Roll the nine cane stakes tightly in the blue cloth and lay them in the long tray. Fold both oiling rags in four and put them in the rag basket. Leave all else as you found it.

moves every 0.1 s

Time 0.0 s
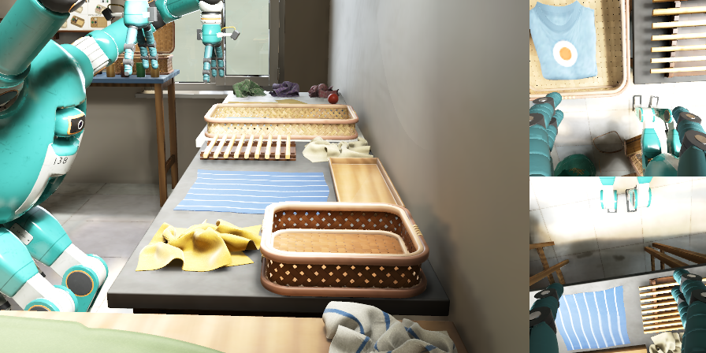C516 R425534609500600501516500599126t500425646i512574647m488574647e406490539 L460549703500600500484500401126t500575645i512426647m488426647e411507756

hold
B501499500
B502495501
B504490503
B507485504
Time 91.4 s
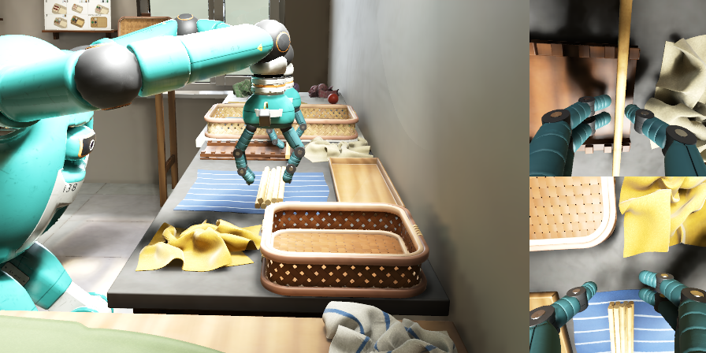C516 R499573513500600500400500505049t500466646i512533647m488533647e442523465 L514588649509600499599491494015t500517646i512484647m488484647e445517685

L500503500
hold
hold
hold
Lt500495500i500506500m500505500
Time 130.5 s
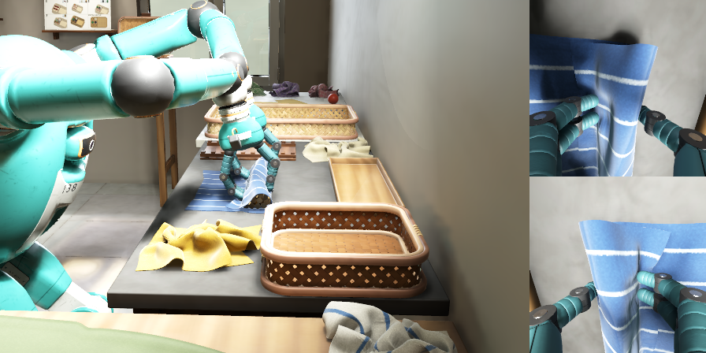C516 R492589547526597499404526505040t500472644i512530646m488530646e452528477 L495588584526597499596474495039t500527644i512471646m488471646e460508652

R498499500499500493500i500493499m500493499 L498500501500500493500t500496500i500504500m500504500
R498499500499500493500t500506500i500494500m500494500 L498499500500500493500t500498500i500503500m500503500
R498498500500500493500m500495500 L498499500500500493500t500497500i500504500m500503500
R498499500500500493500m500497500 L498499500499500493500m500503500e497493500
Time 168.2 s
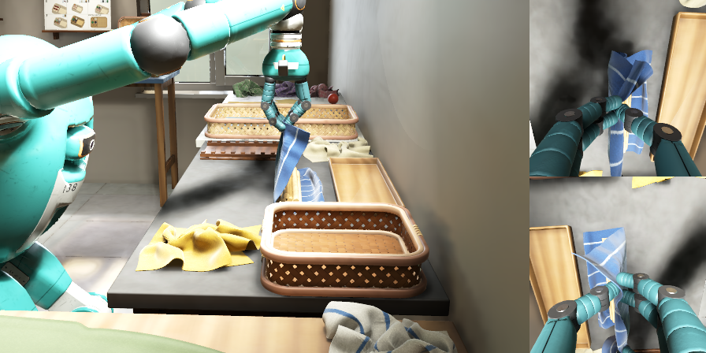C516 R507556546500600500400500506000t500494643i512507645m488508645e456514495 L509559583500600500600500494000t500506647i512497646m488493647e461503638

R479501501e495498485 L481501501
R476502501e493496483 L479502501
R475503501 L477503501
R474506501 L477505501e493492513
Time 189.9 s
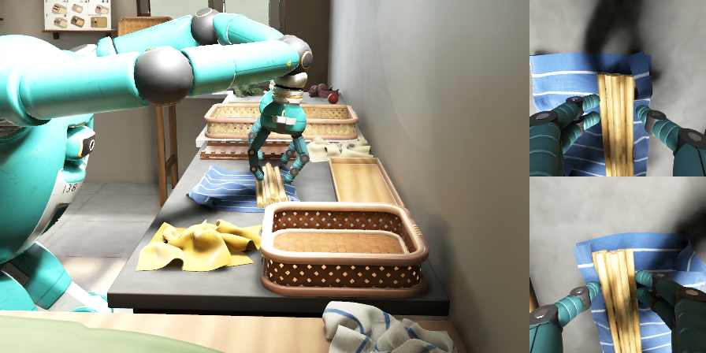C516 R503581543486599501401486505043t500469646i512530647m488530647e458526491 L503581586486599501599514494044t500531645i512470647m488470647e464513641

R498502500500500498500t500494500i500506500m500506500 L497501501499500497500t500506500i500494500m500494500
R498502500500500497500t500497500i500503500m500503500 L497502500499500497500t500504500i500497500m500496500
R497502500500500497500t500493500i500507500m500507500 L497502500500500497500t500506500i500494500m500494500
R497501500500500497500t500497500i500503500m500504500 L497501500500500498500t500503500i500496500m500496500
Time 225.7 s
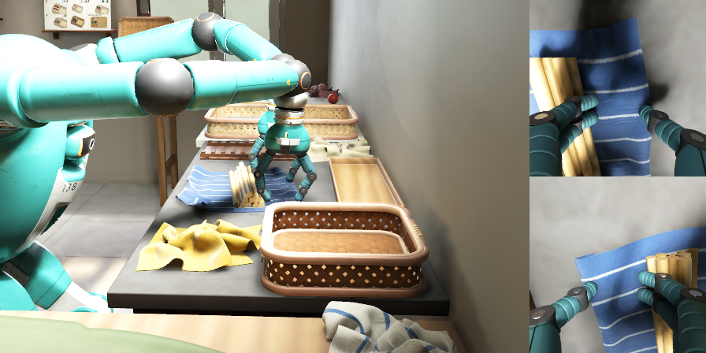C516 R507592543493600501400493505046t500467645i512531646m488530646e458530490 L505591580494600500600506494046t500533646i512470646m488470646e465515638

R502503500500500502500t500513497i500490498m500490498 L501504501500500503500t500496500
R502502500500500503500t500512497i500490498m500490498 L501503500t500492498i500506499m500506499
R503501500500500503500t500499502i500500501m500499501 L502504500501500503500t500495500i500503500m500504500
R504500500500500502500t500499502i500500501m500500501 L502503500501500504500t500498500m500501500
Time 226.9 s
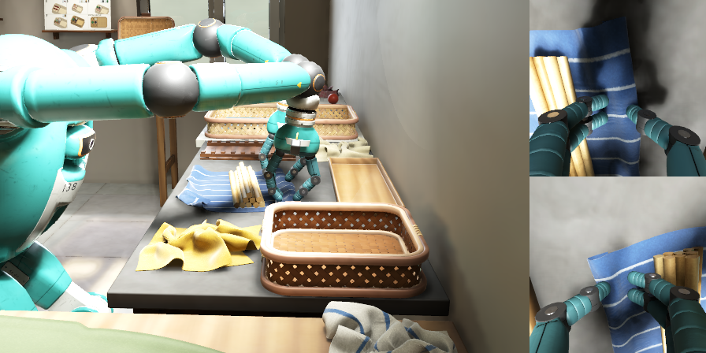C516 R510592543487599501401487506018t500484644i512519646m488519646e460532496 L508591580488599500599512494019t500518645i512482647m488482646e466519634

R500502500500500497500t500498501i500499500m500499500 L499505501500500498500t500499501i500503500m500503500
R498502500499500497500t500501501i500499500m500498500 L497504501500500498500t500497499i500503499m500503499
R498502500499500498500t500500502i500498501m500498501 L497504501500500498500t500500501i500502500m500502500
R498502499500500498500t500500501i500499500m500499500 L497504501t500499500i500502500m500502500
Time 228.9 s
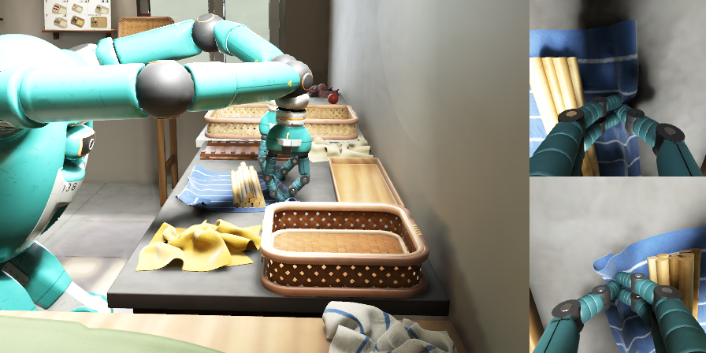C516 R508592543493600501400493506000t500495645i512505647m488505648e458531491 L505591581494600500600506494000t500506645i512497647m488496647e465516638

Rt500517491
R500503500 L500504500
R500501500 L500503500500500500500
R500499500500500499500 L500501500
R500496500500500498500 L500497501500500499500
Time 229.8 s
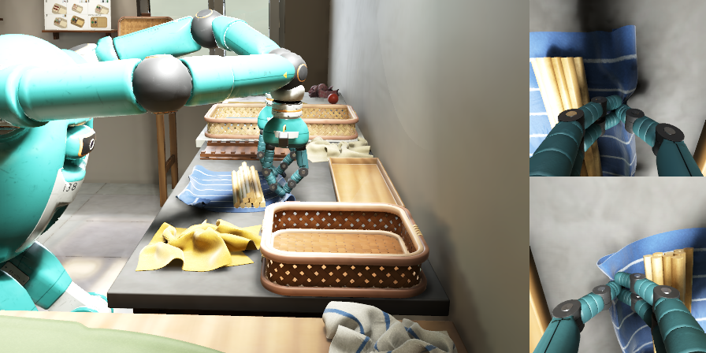C516 R507588543497600500400497505000t500496645i512504647m488506648e457528489 L505587581498600500600502494000t500506645i512497647m488496647e464513639

R499490501500500498500 L500490500500500498500
R499493500 L500494500
R500496500500500499500 L500496500500500499500
R500498500
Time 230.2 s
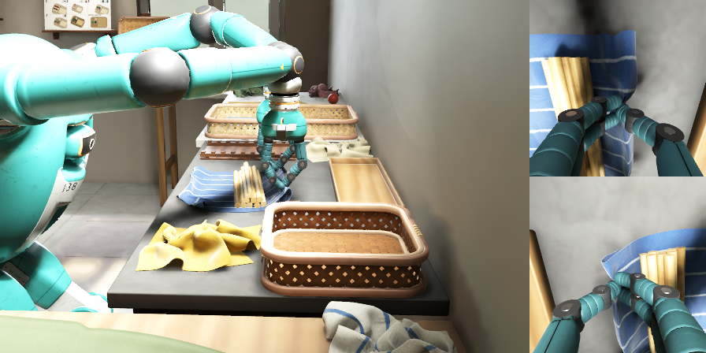C516 R507585543500600500400500505000t500496645i512504647m488506648e457526488 L505584581500600500600500494000t500506645i512497647m488496647e464511640

hold
L500500500
hold
hold
hold
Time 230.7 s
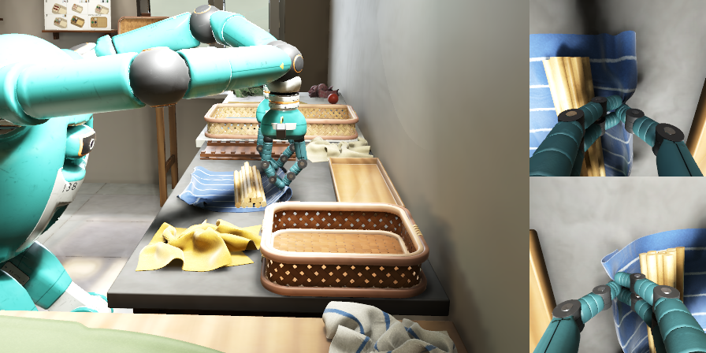C516 R507585543500600500400500505000t500496645i512504647m488506648e457526488 L505584581500600500600500494000t500506645i512497647m488496647e463511640

R498499500500500499500 L498499500500500499500
R496497500 L496497500e497494502
R493494500500500497500 L493494501500500497500e495489504
R489493501499500496500 L489493501500500496500
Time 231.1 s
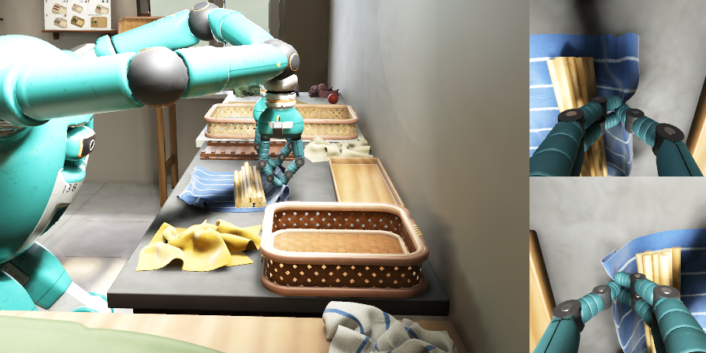C516 R505584543502600500400502505000t500496645i512504647m488506648e456525486 L504583581502600500600498494000t500506645i512497647m488496647e462508641

R487492501499500495500 L486492500499500496500
R485494501500500496500 L485493500499500496500
R484496500500500495500e493492488 L484495501500500495500
R483497500500500495500e493491489 L483497501500500495500
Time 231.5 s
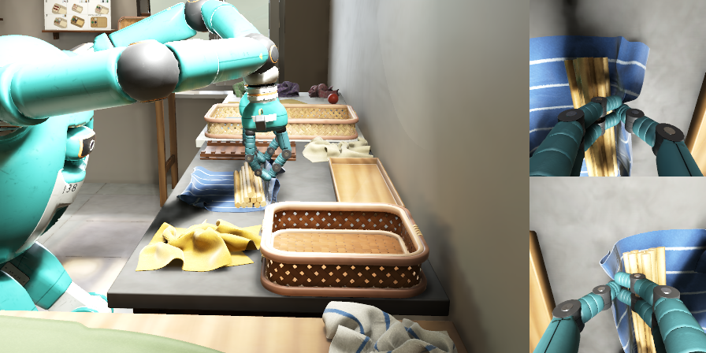C516 R499581544510600500401510505000t500496645i512504647m488506648e453522481 L497580581510600499599490494000t500506645i512497647m488496647e459503646

R483498501500500495500 L483498501500500495500
R484500501500500495500 L484499501500500495500
R486502500500500496500 L485502501500500496500
R488502500500500497500 L488502500500500496500
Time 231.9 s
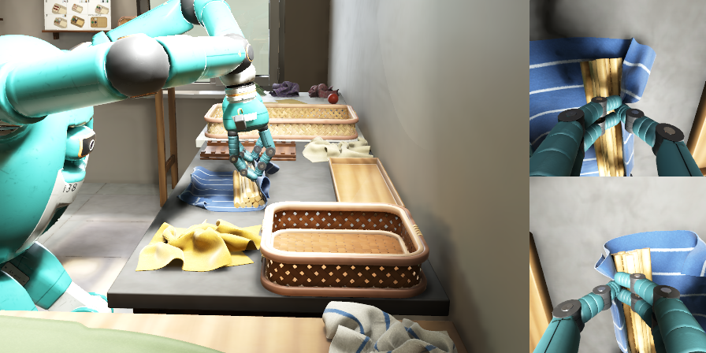C516 R492580544517598499402517505000t500496645i512504647m488506648e450520477 L490580582517599499598483494000t500506645i512497647m488496647e457499649

R489503501500500496500 L489502500500500496500
R489503501500500496500 L489503501500500497500
R490503500500500496500 L490503501499500497500
R490503500499500497500 L490503500500500496500
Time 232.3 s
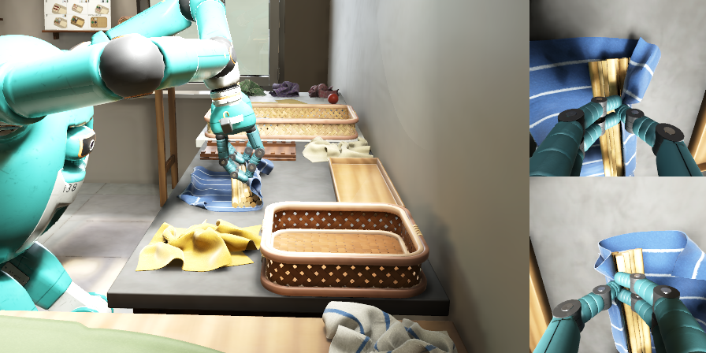C516 R488581544523597499403523505000t500496645i512504647m488506648e449520474 L486581582523597498597477495000t500506645i512497647m488496647e456497650

R491504501499500497500 L490503500500500496500
R492504501500500497500 L491504500500500497500
R493504500500500497500 L493504501500500497500
R494504500500500497500 L494504500500500497500
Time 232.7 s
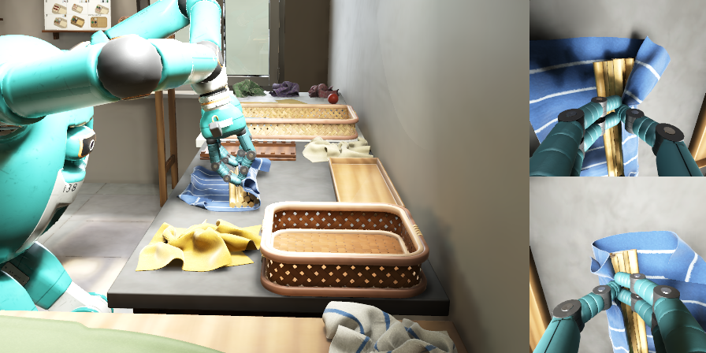C516 R484583545528596499404528505000t500496645i512504647m488506648e448520473 L482582582528596499596472495000t500506645i512497647m488496647e455496650

R494505500500500497500 L494504500500500498500e498496497
R494505500500500497500 L493505500500500498500
R494505500500500498500 L494505500500500497500
R495504500500500498500 L495504501500500497500
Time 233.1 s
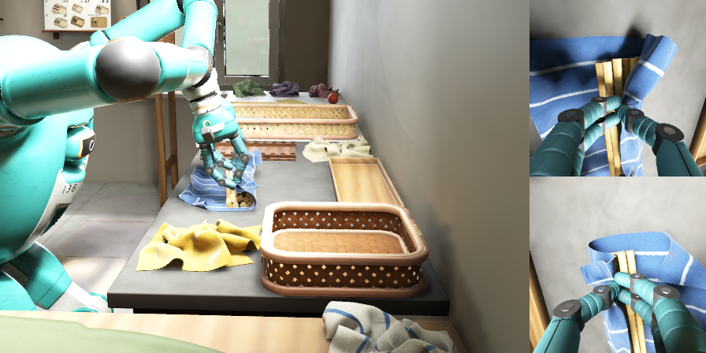C516 R481585545532595499405532505000t500496645i512504647m488506648e448521473 L479584582532595498595468495000t500506645i512497647m488496647e454495649

R496503500500500498500 L496503501
R497502500 L497502500500500499500
hold
hold
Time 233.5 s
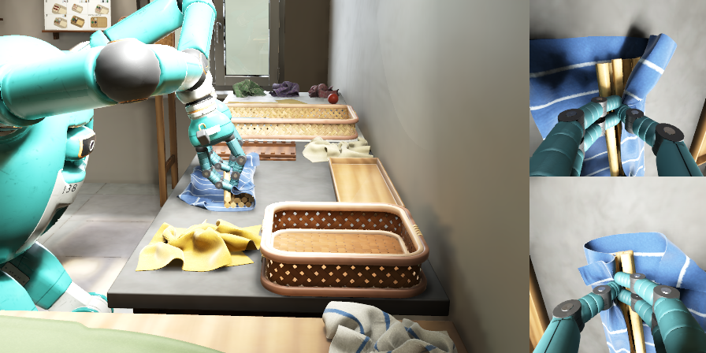C516 R480586545534594499406534505000t500496645i512504647m488506648e448522472 L478585582534594498594466494000t500506645i512497647m488496647e454495648

hold
hold
hold
hold
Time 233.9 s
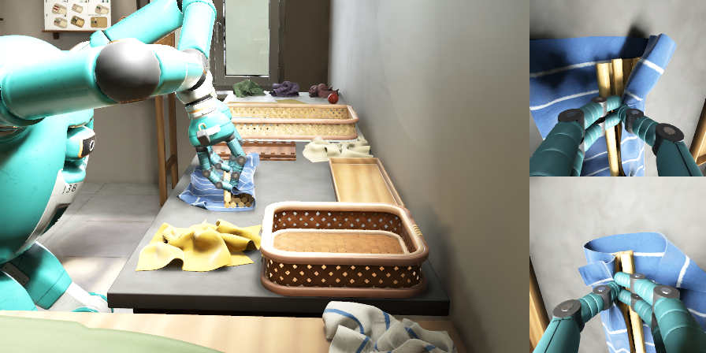C516 R480586545534594499406534505000t500496645i512504647m488506648e448522472 L478585582534594498594466495000t500506645i512497647m488496647e454495648

R501498501 L501498500
R503495501 L503495500500500501500
R505491500500500501500 L505491500
R507489499500500502500e499492503 L508489500500500501500
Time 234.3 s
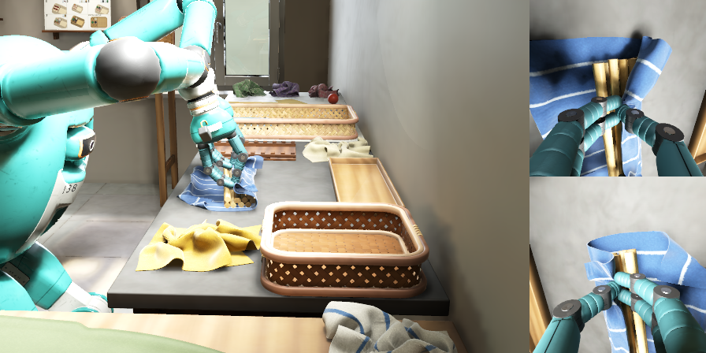C516 R481584545533594499406533505000t500496645i512504647m488506648e448521473 L479583582533594498594467495000t500506645i512497647m488496647e454494649

R510488499 L510488500500500502500
R513487499 L513487499
R516488499 L517488499500500499500
R519490499500500499500 L520490499500500498500
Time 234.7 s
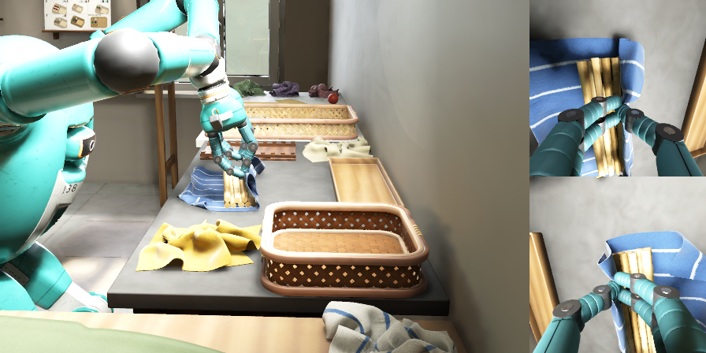C516 R487578544532595499405532505000t500496645i512504647m488506648e448518473 L485578582532595498595468495000t500506645i512497647m488496647e453494650

R520493500500500497500 L522493499500500498500
R520495499499500496500 L522495499500500497500e501500497
R520498499499500496500 L521498499500500496500e501499496
R520500499500500496500 L521501499500500495500
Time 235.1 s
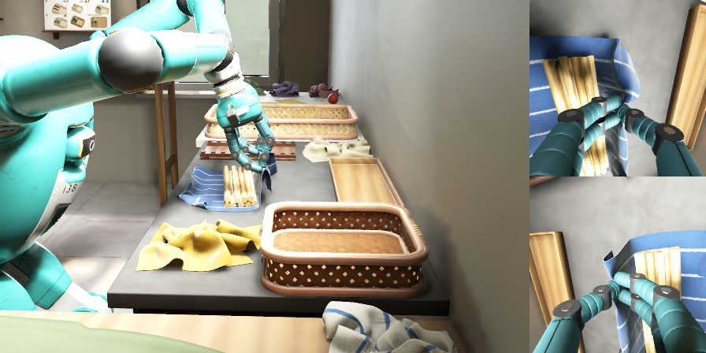C516 R496576544536593498407536505000t500496645i512504647m488506648e449518475 L495575581536593498593464495000t500506645i512497647m488496647e454494649

R518503499500500496500 L520503499500500495500
R516505499500500495500 L518504499499500495500
R514505499500500495500 L515505499499500496500
R512506500500500496500 L513506500500500496500
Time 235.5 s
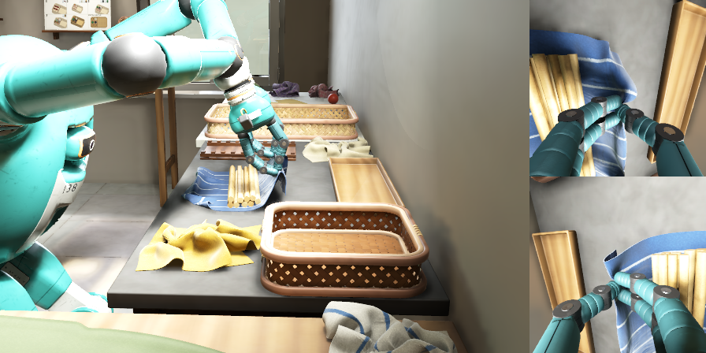C516 R503578543542591498410542505000t500496645i512504647m488506648e450520476 L503577581542591498591458495000t500506645i512497647m488496647e456496647

R510506500500500496500 L512507500500500496500
R509506499500500497500 L510506499500500497500
R507505499500500498500 L507504499500500497500
R504503500500500498500 L505503500
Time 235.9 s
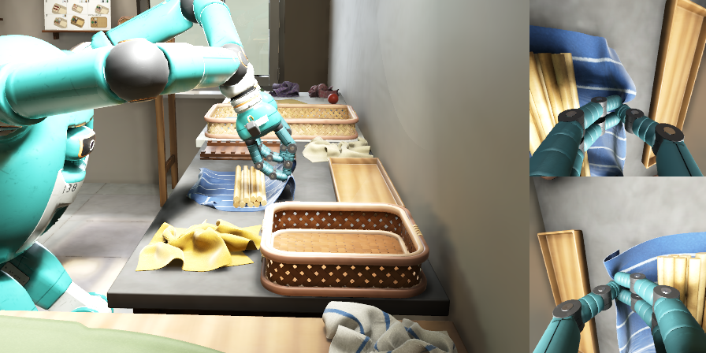C516 R507580543546589498411546505000t500496645i512504647m488506648e450522476 L507579580546589498588454495000t500506645i512497647m488496647e457498646

hold
hold
R500500500
hold
hold
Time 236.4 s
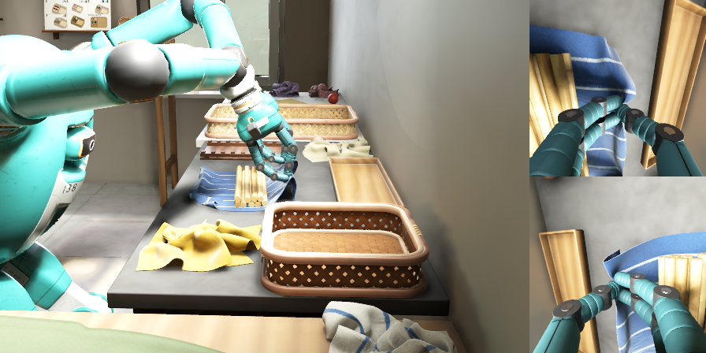C516 R508581543547588498412547504000t500496645i512504647m488506648e450522476 L508580580547588498588453495000t500506645i512497647m488496647e457499646

R501501500500500502500 L501501500500500502500
R503502500500500504500 L502502500500500504500
R504504500500500506500 L505504500500500506500
R505505500500500509500 L506505500500500508500
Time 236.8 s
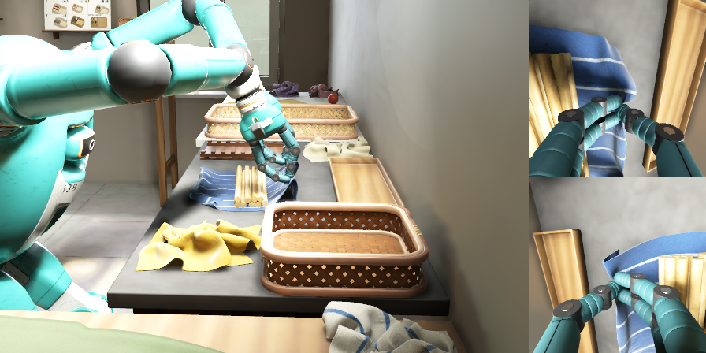C516 R509582543542591498409542504000t500496645i512504647m488506648e451523478 L509581580542591498591458495000t500506645i512497647m488496647e458500646

R505505500501500510500 L505505499500500510500
R503505500501500511500e504499509 L503505499501501511500
R500505500500500511500e504500509 L500505500501501511500
R497504500500500511500e504502508 L497505501500500511500
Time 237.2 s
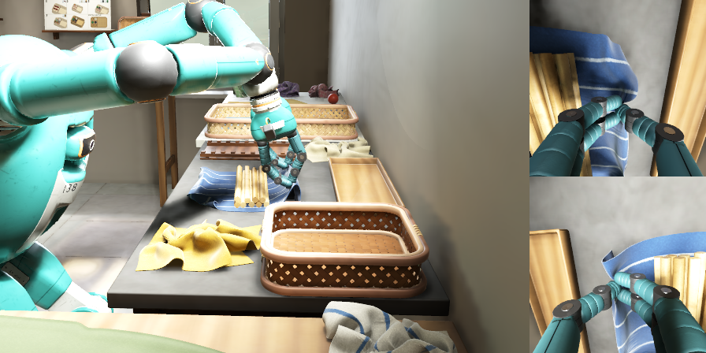C516 R510584543527596499404527505000t500496645i512504647m488506648e453523481 L510583580527596499596473494000t500506645i512497647m488496647e461505644

R495504500501500511500 L495505500500500511500
R495503500501501510500 L494504500501500510500
R493506500500500511500 L493505500501500511500
R493504501500500511500 L494504500500500511500
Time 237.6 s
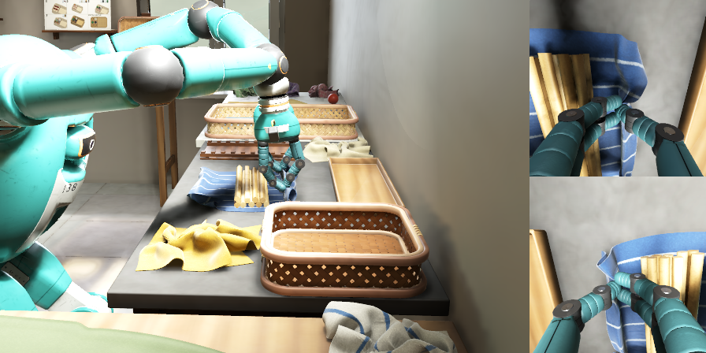C516 R507586543510599500401510505000t500496645i512504647m488506648e455525484 L507585580510599499599490494000t500506645i512497647m488496647e462508642

R493504501501500511500 L494505501500500511500
R493504501501500511500 L493504500501500511500
R494504500500500510500 L494504500501500510500
R495504500500500509500i500488494 L495504500501500509500t500483491i500514493
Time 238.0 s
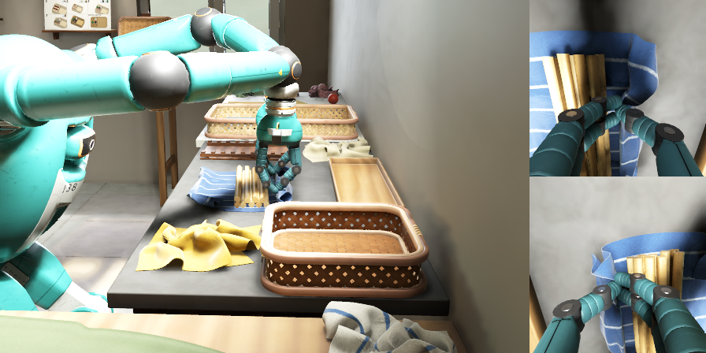C516 R504588543494600501400494505000t500496645i512504646m488506648e457527488 L504587581494600500600506494000t500506645i512497647m488496647e464513639

R497503500500500506500t500511494i500492495m500490494 L497503501500500506500t500488494i500509495m500509495
R499502500500500504500t500502498i500499498m500497497 L500501500500500504500t500497498i500501498m500502498
R501501500t500492500i500507500m500506499 L501501500t500507500i500492500m500493500
R502500500500500501500t500493501i500504500m500503499 L502501500500500501500t500504500i500495500m500496500
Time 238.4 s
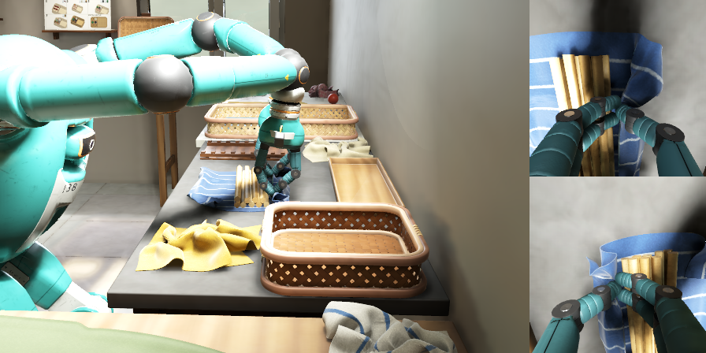C516 R503589543487599501401487505000t500494644i512506646m488507646e458529490 L503588581487599501599513494000t500507645i512495647m488494646e465515637

R503499500t500488501i500510501m500509500 L503500500t500510501i500489500m500490500
R503498500500500501500t500494501i500505501m500505501 L503499500t500504500i500495500m500495500
R504497500t500494500i500506500m500506500 L504497501t500506500i500494500m500494500
R506495500t500497500i500504500m500504500 L505495502500500501500
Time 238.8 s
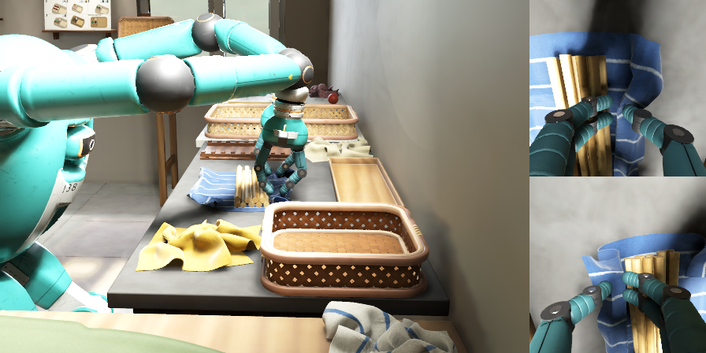C516 R504588543486599501401486505012t500485645i512514647m488514647e458529492 L504587581487599501599513494010t500514645i512487647m488487646e465515636

R507493500 L506493503t500503500i500497500m500497500
R506492500 L507493503t500502500m500498500
R504494499t500499500 L506493502i500498500m500498500
R503496500 L503496501
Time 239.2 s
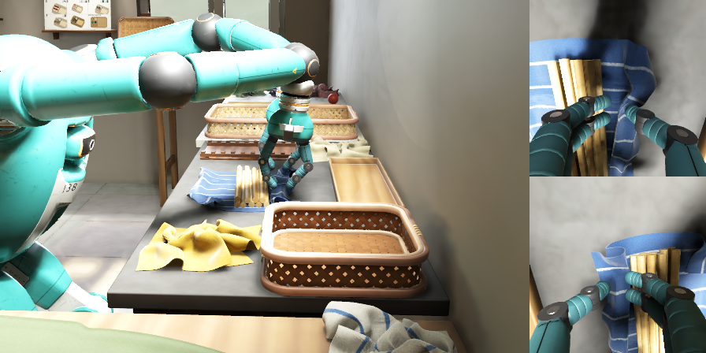C516 R507585543486599501401486505017t500482645i512517647m488516646e459528494 L507585582486599501599514494016t500517645i512484647m488484647e465515635

R502498500 L501498500
hold
hold
hold
R500501498500500501500
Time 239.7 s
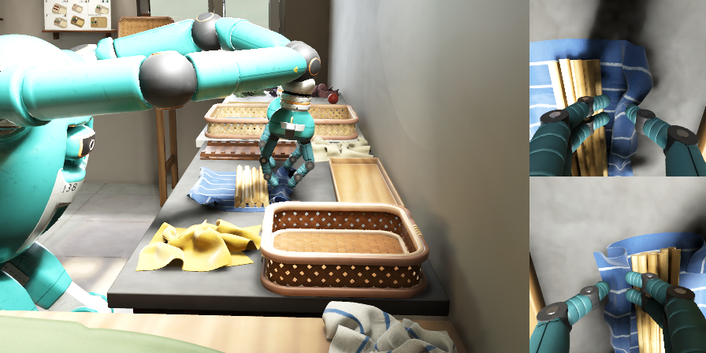C516 R507584543486599501401486505018t500482645i512517647m488517646e459528494 L507584582486599501599514494018t500518645i512483647m488483647e465515635

R501502495500500502500
R502504492500500503500
R502505491500500504500
R501507492501500504500
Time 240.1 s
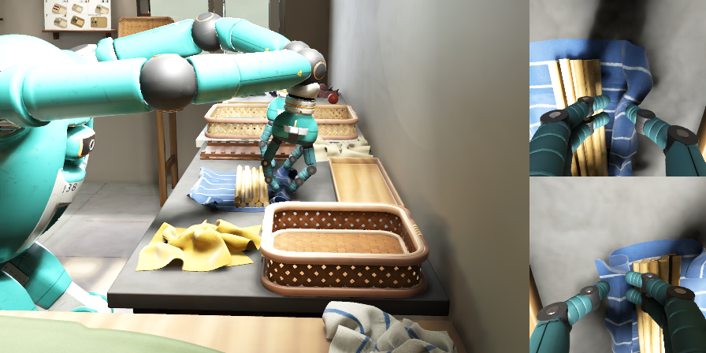C516 R508586540482598501402482505018t500482645i512517647m488517646e459529494 L507584582486599501599514494018t500518645i512483647m488483647e465515635

R500508494
R500509497500500501500
R500509499e501501501
R500509500 Le499497499
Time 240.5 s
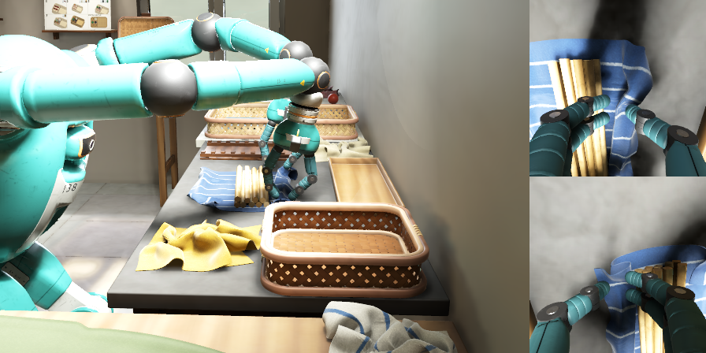C516 R508590539479598502402479505018t500482645i512517647m488517646e459531494 L507584582486599501599514494018t500518645i512483647m488483647e465515635

R500507500
R500505501
R500505500
R503503500 L501500500
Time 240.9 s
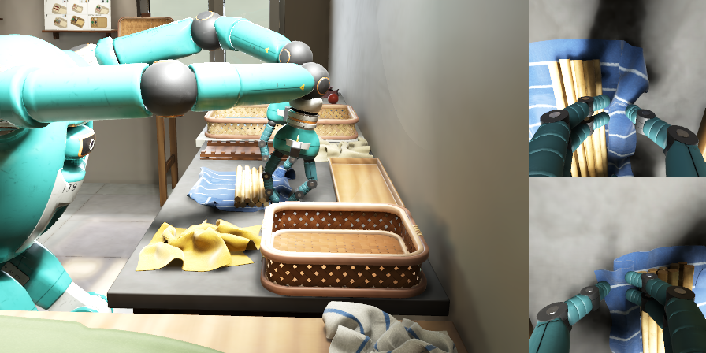C516 R508592539479598502402479505017t500483645i512517647m488517646e459531494 L507584582486599501599514494018t500518645i512483647m488483647e465514635

R505503499500500499500
R507502499
R508502499500500499500t500496502
R509502500499500498500
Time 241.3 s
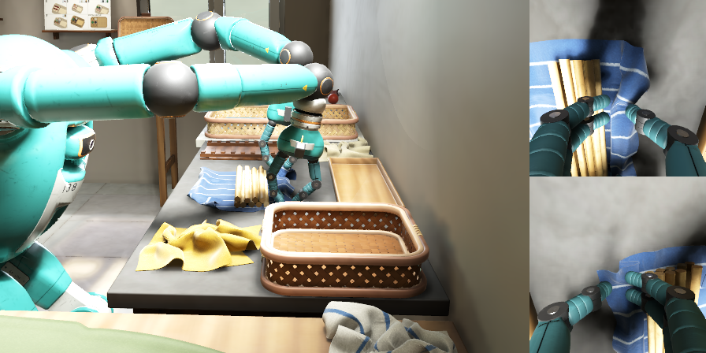C516 R510592538481598502402481505015t500485644i512517647m488517646e460532496 L507584582486599501599514494018t500518645i512483647m488483647e465514635

R509502500t500495502
R509502500500500498500
R509502499t500494502
R509502499500500498500
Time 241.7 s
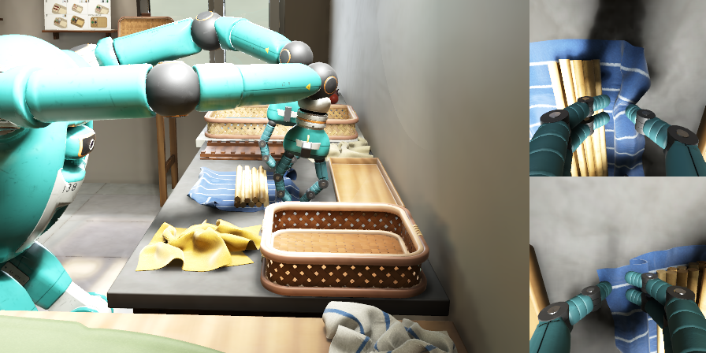C516 R514592538483599501402483505015t500484645i512517647m488517646e460532499 L507584582486599501599514494018t500518645i512483647m488483647e465514635

R509502499t500493502
R509502500500500498500
R509502500t500493502
R509502499500500499500
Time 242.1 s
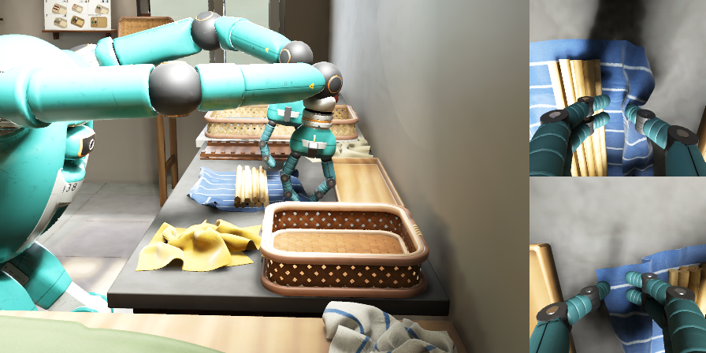C516 R518592538486599501401486505017t500482645i512517647m488517646e461532501 L507584582486599501599514494018t500518645i512483647m488483647e465514635

R508502499499500499500t500494502
R506502500499500499500
R504502500500500499500t500495502
hold
